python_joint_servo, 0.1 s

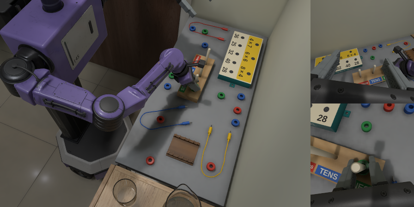R joints 81 3 83 82 32 74 42, 550 138 66, 50 25 -83, 45 -89 0, 31. L joints 151 104 54 139 56 69 -4, 481 302 334, 84 -25 -48, -38 -91 -18, 94. Torso joints 721. Camera 629 -547 974, -19 49 -85, 93 38 1
right.servo_j([1.422, 0.058, 1.455, 1.430, 0.551, 1.299, 0.727])
right.gripper.move(0.031)
left.servo_j([2.637, 1.810, 0.944, 2.422, 0.978, 1.208, -0.077])
left.gripper.move(0.094)
torso.move(0.721)

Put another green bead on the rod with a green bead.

right.servo_j([1.422, 0.057, 1.455, 1.428, 0.553, 1.298, 0.726])
right.gripper.move(0.021)
left.servo_j([2.637, 1.810, 0.944, 2.421, 0.978, 1.208, -0.076])
